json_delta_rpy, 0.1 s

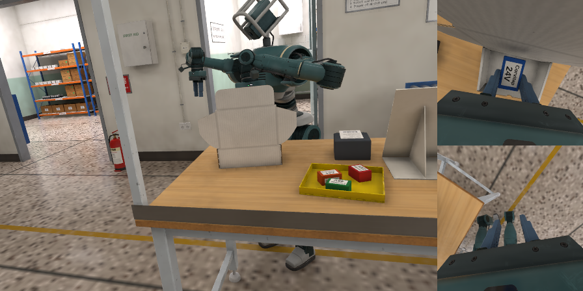R 345 -198 232, 8 1 -100, 5 -100 -1, 41. L 381 338 190, 14 21 -97, 81 -59 -1, 39. Base. Camera 1025 1264 414, -44 -85 -28, -87 49 -11

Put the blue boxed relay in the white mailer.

{"left": {"position": {"x": 15.2, "y": -10.9, "z": -14.6}, "grip": 0.26}}
